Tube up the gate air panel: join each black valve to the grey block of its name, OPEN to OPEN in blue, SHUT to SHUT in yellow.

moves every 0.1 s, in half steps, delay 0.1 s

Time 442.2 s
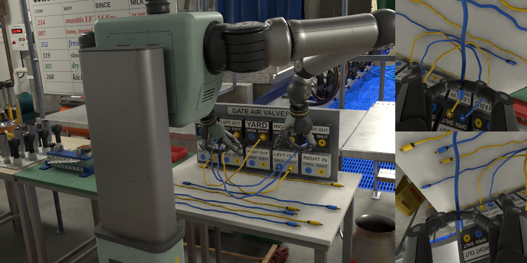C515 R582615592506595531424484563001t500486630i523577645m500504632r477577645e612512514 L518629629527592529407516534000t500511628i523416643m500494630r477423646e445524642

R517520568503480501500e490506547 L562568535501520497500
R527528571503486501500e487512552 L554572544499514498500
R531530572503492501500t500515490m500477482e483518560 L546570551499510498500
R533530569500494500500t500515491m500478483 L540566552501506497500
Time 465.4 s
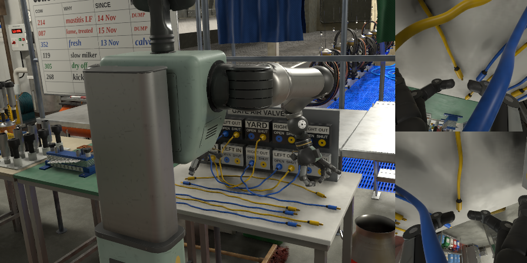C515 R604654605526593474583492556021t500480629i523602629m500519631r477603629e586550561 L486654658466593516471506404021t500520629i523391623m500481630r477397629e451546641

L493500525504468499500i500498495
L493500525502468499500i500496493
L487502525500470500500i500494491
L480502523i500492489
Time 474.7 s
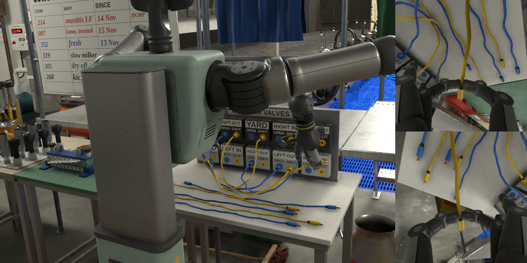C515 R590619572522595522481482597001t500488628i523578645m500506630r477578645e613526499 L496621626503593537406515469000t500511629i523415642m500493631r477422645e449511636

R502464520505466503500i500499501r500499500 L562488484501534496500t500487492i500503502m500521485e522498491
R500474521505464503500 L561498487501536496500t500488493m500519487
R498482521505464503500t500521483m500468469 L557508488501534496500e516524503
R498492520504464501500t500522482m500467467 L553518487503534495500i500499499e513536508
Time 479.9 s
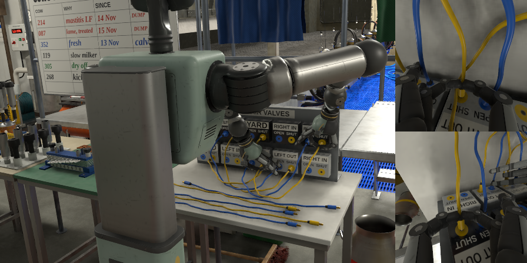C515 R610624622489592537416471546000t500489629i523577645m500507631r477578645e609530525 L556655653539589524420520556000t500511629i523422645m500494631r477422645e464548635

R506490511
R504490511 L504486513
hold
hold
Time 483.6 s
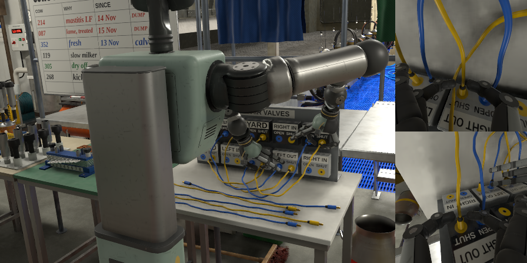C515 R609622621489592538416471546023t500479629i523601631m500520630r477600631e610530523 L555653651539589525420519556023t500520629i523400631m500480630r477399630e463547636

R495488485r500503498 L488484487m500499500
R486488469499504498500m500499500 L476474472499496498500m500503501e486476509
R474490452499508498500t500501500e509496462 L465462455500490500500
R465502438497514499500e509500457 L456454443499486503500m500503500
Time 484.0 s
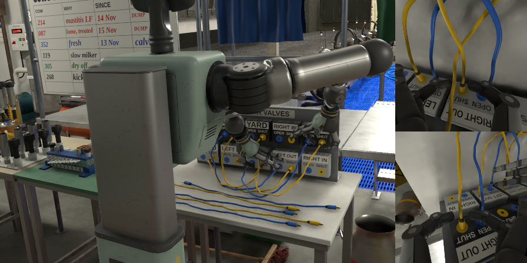C515 R607621615491592537417472549022t500479629i523602629m500519630r477603629e611529516 L551648646538588527418520553024t500521629i523397629m500479631r477397629e460542637

R459516431497518499500e509506455 L456450434498482501500
R457530430497520497500e508512458 L454456435499480503500
R455532432497520497500 L456456434497478503500
R460530439497518499500 L460462441497480503500
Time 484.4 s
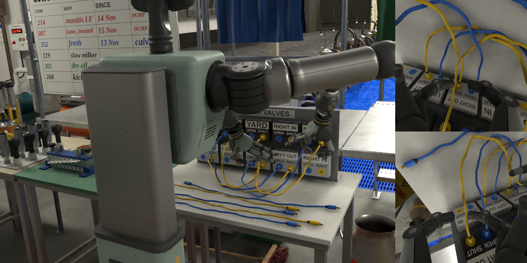C515 R598626600498593537425474561021t500480628i523602629m500519630r477603629e613531506 L541638632533589531411519540022t500521629i523397629m500481630r477397629e458536638

R463528444497516499500 L464466446499482503500
R470520457497512499500 L472474459499486503500
R478512469497508499500 L480480471498490501500
R488506483 L487490485
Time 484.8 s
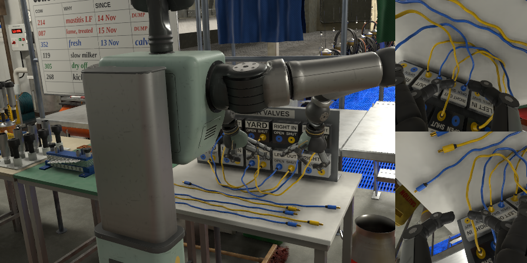C515 R592631590502594535431476568021t500480628i523602629m500519630r477603629e614534501 L535632623529590534407519530022t500521629i523397629m500481630r477397629e461533637

R496502495500502500500 L494496495
hold
hold
hold
hold
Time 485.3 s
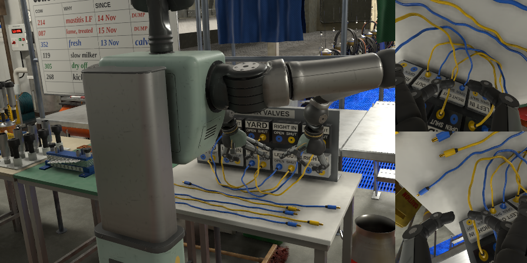C515 R592632590502594535431476569021t500480628i523602629m500519630r477603629e614535500 L535632622529590534406519530022t500521629i523397629m500481630r477397629e461533637

R496496499
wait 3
R496494499 L497496499
R496486499e500484506 L497486499e506484498
R497474499e500470506 L497474499e506472498
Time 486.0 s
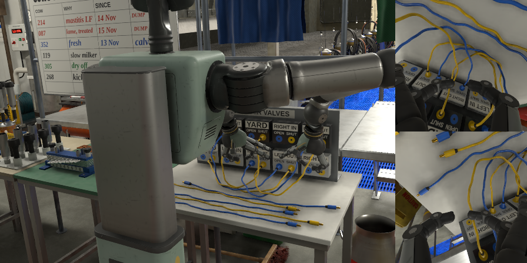C515 R592631590502594535431476569021t500480628i523602629m500519630r477603629e614533500 L535631622529590534406519530022t500521629i523397629m500481630r477397629e461531637

R497462499e500460506 L498462501e504462499
R497454497e499456504 L496456499e502458499
R497442499e499452503 L497442499e500452500
R497446499e501456502 L496446499e500456500
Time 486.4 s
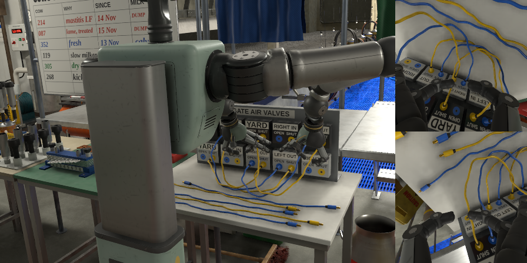C515 R592622590502594535431476569021t500480628i523602629m500519630r477603629e614524500 L535622622529590534406519530022t500521629i523397629m500481630r477397629e461522636

R498448501e499454504 L498448501e500456500
R497458499e500460506 L498458501e502462499
R498456501e499460504 L498456501e502460499
R498460501e499462504 L497460499e502462499
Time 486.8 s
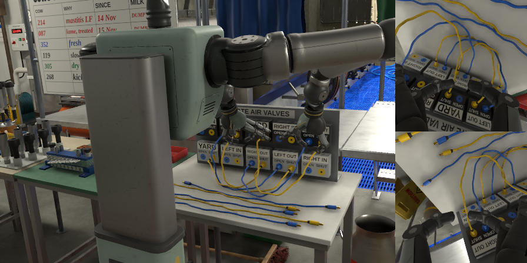C515 R592612590502594535431476569021t500480628i523602629m500519630r477603629e614514500 L535612623529590534406519530022t500521629i523397629m500481630r477397629e461512636

R497462499e499464504 L497462499e502466499
R497464499e499466504 L496464499e503468501
R497460499e499462504 L496460499e501466502
R497456499e500458506 L497458499e502460499
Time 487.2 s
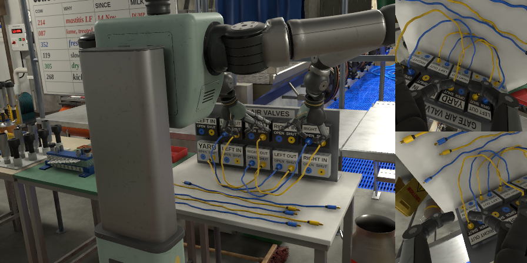C515 R592604590502594535431476569021t500480628i523602629m500519630r477603629e614506500 L535604622529590534406519530022t500521629i523397629m500481630r477397629e461504637

R496456499e499458504 L497458499e504462499
R496460499e500464506 L497462499e502466499
R497464499e500464506 L496462499e502466499
R497470499e500466506 L496468499e504470499
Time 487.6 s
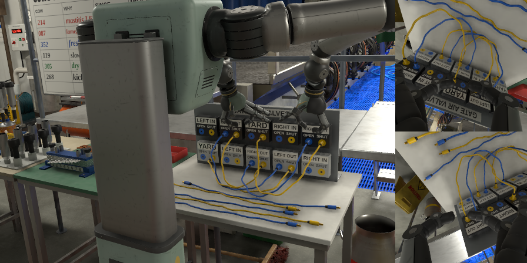C515 R592595590502594535431476569021t500480628i523602629m500519630r477603629e614497500 L535595622529590534406519530022t500521629i523397629m500481630r477397629e461495636

R497478499e501472508 L497478499e504478499
Re500486506
hold
hold
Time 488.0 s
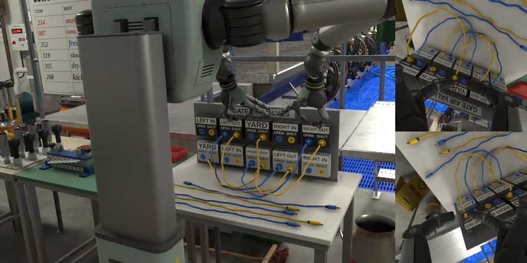C515 R592592590502594535431476569021t500480628i523602629m500519630r477603629e614494501 L535592622529590534406519530022t500521629i523397629m500481630r477397629e461492636

hold
R496496499
R497498499499502498500 L491500499500496500500
R499504496499508498500 L479508498501490502500
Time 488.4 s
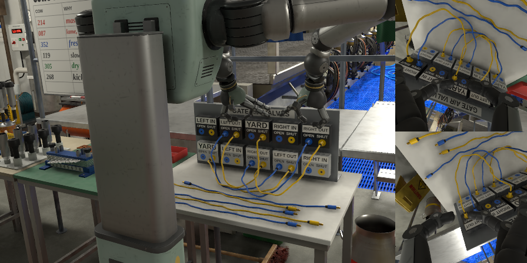C515 R592592590503594535432476569021t500480628i523602629m500519630r477603629e614494501 L535592622528590534406519529022t500521629i523397629m500481630r477397629e461492636

R501512491499514498500 L464520499499484503500
R505520488497522497500 L448532500499476503500
R506524487496528495500 L435540500497470503500
R508528487496532495500 L427544500497466503500
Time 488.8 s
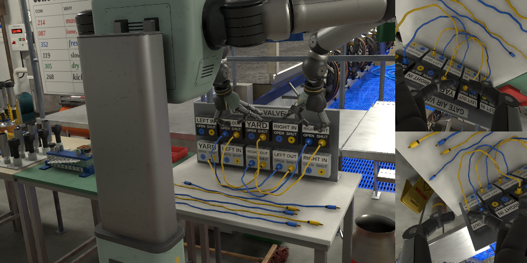C515 R594596588510594533443479579021t500480628i523602629m500519630r477603629e614495504 L524599623521591537402517512022t500521629i523397629m500481630r477397629e461497637

R508530485494532495500 L425546501497464503500
R507530483494534495500 L424546499497464503500e501520502
R508530485496534495500e496508539 L424546499497464505500e509502495
R510530484496532495500 L427546500499464504500e506512500
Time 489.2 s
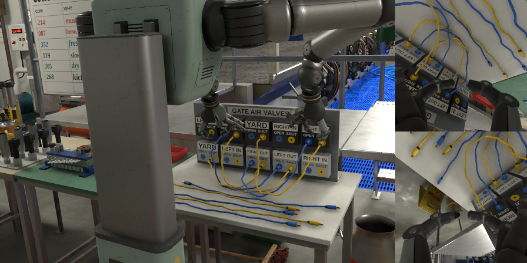C515 R596604584521595525464483592021t500480628i523602629m500519630r477603629e613498510 L508609623508592539402515485022t500521629i523397629m500481630r477397629e460501637

R508532485496532495500 L429548500499464503500e494528502
R507540483494534494500 L424554499497462505500e483544507
R507536489496534493500 L427550502497464505500e480544504
R506544487496534495500 L429556502497464503500e475544506
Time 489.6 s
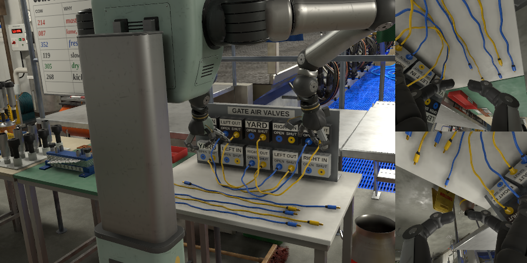C515 R599612581530594516487487598021t500480628i523602629m500519630r477603629e611501519 L493620623495592539410512459022t500521629i523397629m500481630r477397629e458509638

R508550487494534495500 L432560503497464503500e468552504
R508558487494532495500 L437564501497464503500e466560500
R507570489496532495500 L444570503499466503500
R506584492496530495500 L456578508499468503500
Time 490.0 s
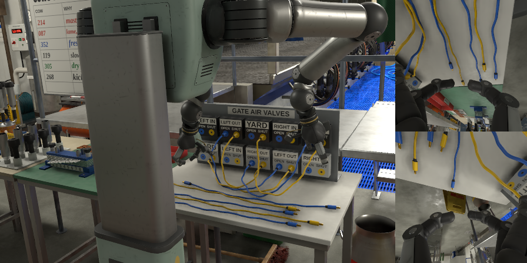C515 R601625579536593504512491599021t500480628i523602629m500519630r477603629e608510529 L479635624483592534424510436022t500521629i523397629m500481630r477397629e451521638

R505594494496528495500 L473580519499470503500e471568488
R503596495497522497500 L495570544499476503500e468568485
R501590496499516498500 L512558565498482501500e479550486
R499568498499510498500 L528538575500490500500e494534487
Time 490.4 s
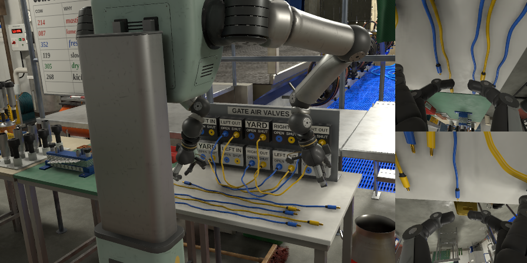C515 R603646577538592496529493595021t500480628i523602629m500519630r477603629e601524537 L477651633475592529438507422022t500521629i523397629m500481630r477397629e446535635

R499546498 L535520571
R499530498 L530508554
R499518496 L522502537
R497508497 L509500516
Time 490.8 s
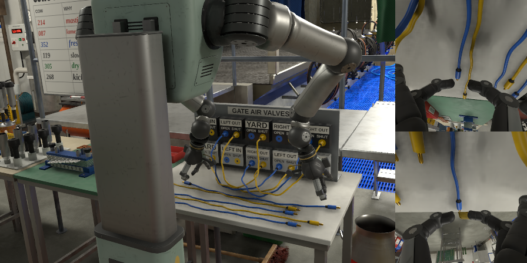C515 R603654577538592495531493595021t500480628i523602629m500519630r477603629e598530539 L483654645474592528439507421022t500521629i523397629m500481630r477397629e448537634

hold
hold
R500510500500502500500 L496510501
R504524499500504500500e490528495 L496524501500504500500
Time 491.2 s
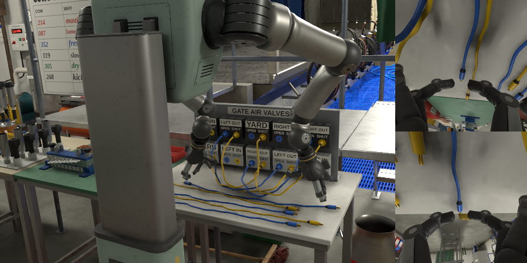C515 R603655577538592495531493595021t500480628i523602629m500519630r477603629e598531539 L483655646475592528439507421022t500521629i523397629m500481630r477397629e448537633

R503532497500506500500 L496534499
R505534496 L497534499502504499500
R500530500502502499500 L498530501
R497524499 L497526499
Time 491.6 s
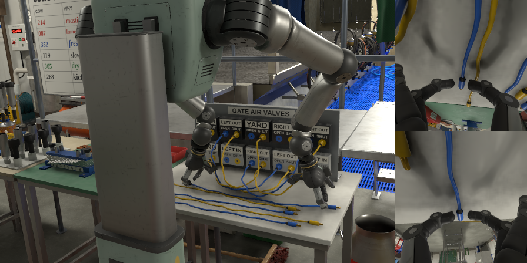C515 R604663577538592493534493594021t500480628i523602629m500519630r477603629e595537539 L483662646475592529437508423022t500521629i523397629m500481630r477397629e450542631

R497512499 L497514499
R497504499
Rt500500501
hold
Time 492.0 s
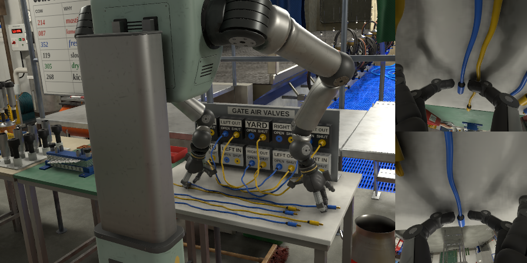C515 R604665577538592494534492594021t500480628i523602629m500519630r477603629e594539539 L483664646475592529436507423022t500520629i523397629m500481630r477397629e450543630

R500500500m500498500 L499504498m500502500
R502502499t500503501m500495500 Lt500496500m500505500
R504504499t500504501 L498506501
Rm500495500 Lm500505500
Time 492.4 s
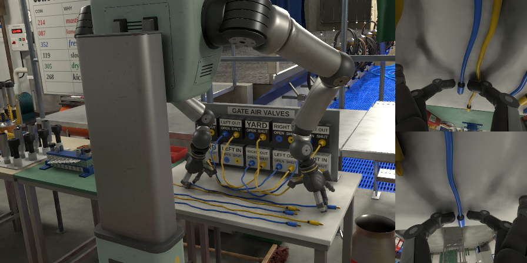C515 R604665577538592493534493594015t500482628i523602629m500515630r477603629e594539539 L483664646475592529436507423017t500519628i523397629m500484631r477397629e450543630

R504504499m500495500 Lt500501501m500505500
Rt500502501m500495500 L501506502t500502501m500505500
Rm500495500 Lm500505500
Rt500502502m500495500 L500508500m500505500
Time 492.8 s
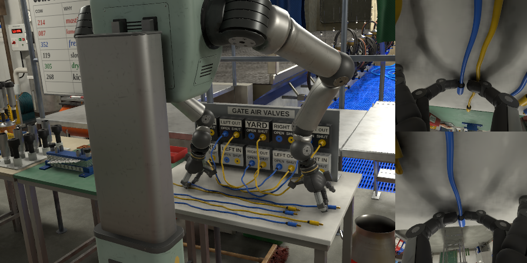C515 R604665577538592493534493594007t500485627i523602629m500510631r477603629e594539539 L483664646475592529436507423012t500519628i523397629m500490631r477397629e450543630

Rt500498502m500499500 Lm500505500
Rt500502499i500498502m500493496r500498502 Lm500505500
Rt500506496i500496504m500487491r500495504 Lm500505500
Rt500509495i500494505m500484488r500493506 Lm500505500
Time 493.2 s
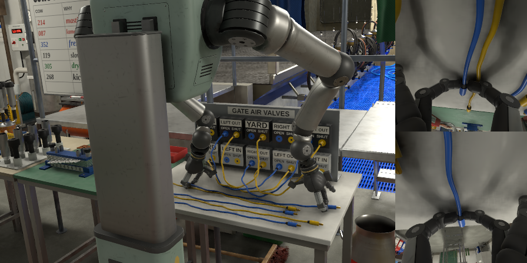C515 R604665577538592493534493594005t500485627i523601630m500508630r477601631e594539539 L483664646475592529436507423007t500519627i523397629m500495631r477397629e450543630

Rt500510495i500494505m500483489r500493505 Lt500497501m500503498
Rt500509497i500494505m500485491r500494505 Lt500492498i500505504m500509493r500503502
Rt500512494i500494505m500481487r500494505 Lt500486495i500506505m500516487r500505504
R499502498t500519488i500494505m500472475r500493504 L500508500t500480489i500506505m500525477r500506505
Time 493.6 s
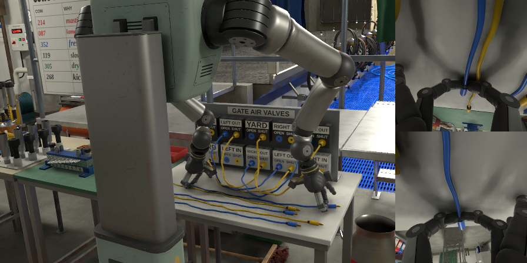C515 R604665577538592494534492594002t500487627i523600632m500507629r477594636e594539539 L483664646475592529436507423003t500518627i523400631m500497630r477400631e450543630

R499504498t500521486i500494505m500469472r500495503 Lt500476485i500506505m500530469r500506505
Rt500521486m500469471r500496503 Li500506505m500531469r500506505
Ri500493505r500493504 Lt500477485i500506505r500507505
Ri500492506m500468471r500494503 L498506501500500500500i500506505r500507505
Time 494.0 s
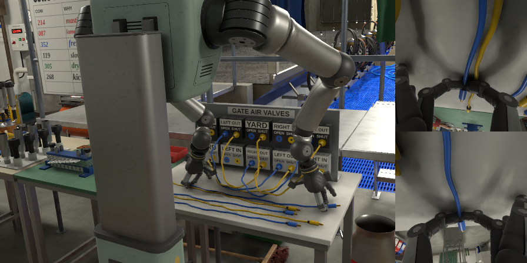C515 R604665577538592495534491594000t500488626i523599632m500507629r477588641e594539539 L483665646476592529436508423000t500515627i523402633m500498629r477407637e450543630

Rt500521486r500498501 Lt500477485i500506505m500532468r500507504
Ri500494505r500498501 Lr500507504
Rt500521485r500497502 Li500508506r500506503
Rr500497501 L498508501t500477484i500508506m500533467r500506503
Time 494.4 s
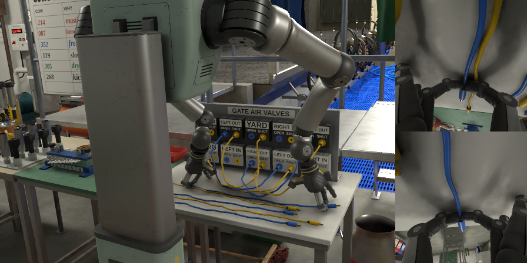C515 R604665577538592495534491594000t500489627i523599633m500507629r477583643e594539539 L483664646476593529436508423000t500515627i523403634m500497630r477415642e450543630

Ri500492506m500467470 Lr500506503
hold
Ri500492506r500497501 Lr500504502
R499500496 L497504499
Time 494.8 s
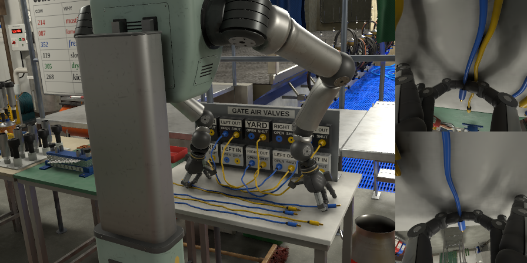C515 R604665577538592495534491594000t500489627i523598633m500506629r477581644e594539539 L483664646476593530436508423000t500515627i523404635m500497630r477420644e450543630

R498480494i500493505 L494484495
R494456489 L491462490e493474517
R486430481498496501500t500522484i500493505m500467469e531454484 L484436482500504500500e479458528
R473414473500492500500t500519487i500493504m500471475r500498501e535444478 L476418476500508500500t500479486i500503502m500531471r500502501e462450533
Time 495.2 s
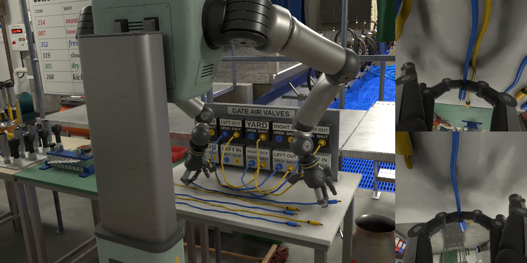C515 R603657575538592495533492594000t500489627i523591638m500506630r477578645e599533536 L482657644477593530435508424000t500514628i523410640m500497631r477422645e446538634

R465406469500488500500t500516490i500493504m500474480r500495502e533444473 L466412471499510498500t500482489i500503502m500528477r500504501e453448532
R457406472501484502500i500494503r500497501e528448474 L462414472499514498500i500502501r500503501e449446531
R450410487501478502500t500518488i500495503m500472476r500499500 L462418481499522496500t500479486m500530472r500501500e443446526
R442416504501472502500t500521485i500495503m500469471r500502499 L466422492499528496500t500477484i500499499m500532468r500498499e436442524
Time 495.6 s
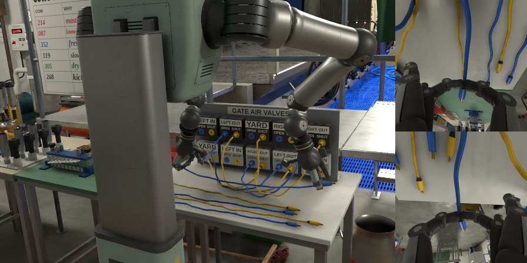C515 R594637570537593501521491597000t500489628i523584643m500506630r477575646e606521530 L474638639483593532427509433000t500515629i523415642m500497632r477425646e434526641

R438428522501468504500t500522482i500496502m500467467 L472432505498532494500t500475481m500534463e432444517
R439442534501466504500t500522483i500499500 L477444514498536494500e428448512
R439452540501462504500t500521484i500499500m500468470 L481450519498538494500
R441458544501464504500t500518488i500497501m500471476r500497501 L484456522498536494500m500535463r500499500
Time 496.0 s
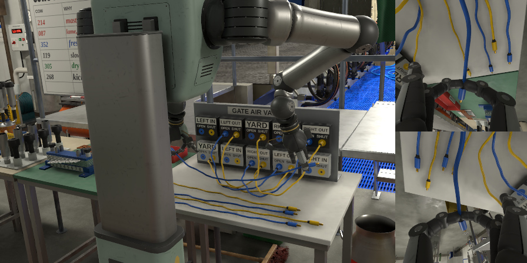C515 R581623577533594511495490599000t500489628i523580644m500506630r477576645e606514533 L470625642495594533412512454000t500514629i523416643m500497632r477423645e418514643

R444462549501464504500t500515490i500493503m500475481r500494502 L487460525500536494500
R445468551501464504500t500512493m500480486r500495502 L491466526499536492500
R445470557504464505500t500511493i500496501m500481487r500500501 L495470529499536492500
R442472563504462505500i500500499r500503499e484482535 L498472532500536494500
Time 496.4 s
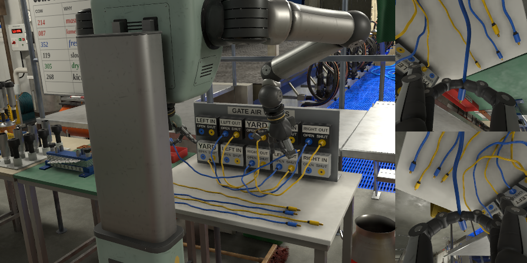C515 R569616589526594520469488594000t500489629i523574647m500506631r477572647e603511540 L468618648509594532404516479000t500514629i523416643m500497632r477422645e400508641

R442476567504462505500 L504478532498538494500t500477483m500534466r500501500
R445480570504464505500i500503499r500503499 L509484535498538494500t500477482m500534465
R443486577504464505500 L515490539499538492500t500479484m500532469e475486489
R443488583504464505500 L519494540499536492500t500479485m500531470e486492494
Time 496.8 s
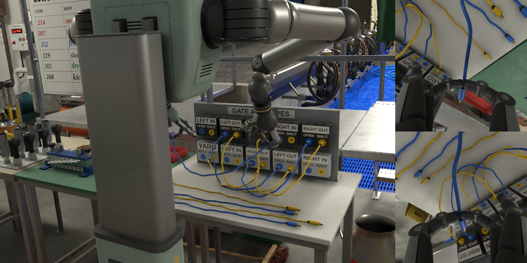C515 R556612606516595528444485582000t500489629i523576646m500506631r477577646e598509548 L470615656522594526402521507000t500514629i523416643m500497632r477423645e391504638

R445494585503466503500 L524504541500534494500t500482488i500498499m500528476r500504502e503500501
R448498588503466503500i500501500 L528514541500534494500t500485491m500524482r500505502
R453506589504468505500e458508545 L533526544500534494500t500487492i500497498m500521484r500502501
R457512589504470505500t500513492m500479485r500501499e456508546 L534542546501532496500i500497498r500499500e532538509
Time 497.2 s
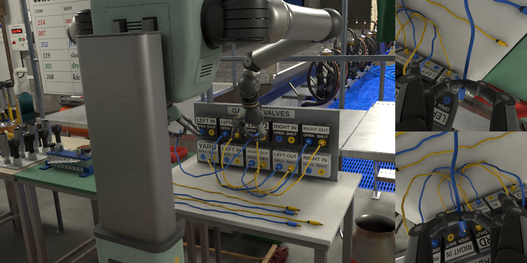C515 R544612626505595532426482565000t500489629i523577645m500506631r477577646e589510559 L476618665532593517408526531000t500514630i523415643m500497633r477427647e393505639

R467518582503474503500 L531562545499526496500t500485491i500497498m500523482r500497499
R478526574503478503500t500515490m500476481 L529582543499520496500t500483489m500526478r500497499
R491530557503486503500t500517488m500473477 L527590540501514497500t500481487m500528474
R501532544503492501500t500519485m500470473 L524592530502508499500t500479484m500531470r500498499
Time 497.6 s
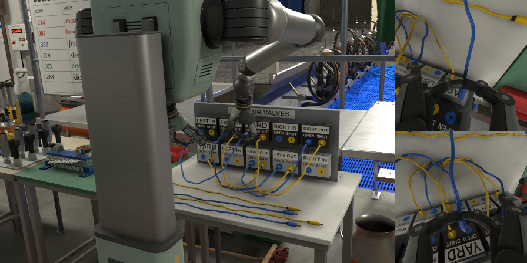C515 R538618643498594533417480552000t500489629i523578645m500506631r477578645e580514566 L483635675537592511415529545000t500514630i523415642m500497633r477424646e405518641

R507532534t500521483m500468469 L521588525502504499500t500477482i500497498m500533466
R508530525500496500500t500518487i500498501m500472475r500498501 L516582522502502499500t500475480m500535462e571562492
R504522520t500515490i500496502m500476481r500494502 L509566516
R504514513t500512493i500497501m500480486r500495502 L507542510502502499500
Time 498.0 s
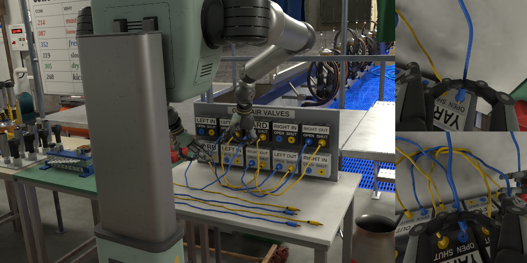C515 R540624650497594533415480549000t500489629i523576646m500506631r477576645e574518569 L487653681538592510417529547000t500513630i523414642m500497632r477423645e419530639

R503506503503500501500i500499500m500481486r500499501 L503520503
R502500499i500501499r500502500 Lt500478483i500498499m500532468r500502501
Lt500481487i500501500m500529474r500506502
Ri500502499r500502499 Lt500485489m500525479
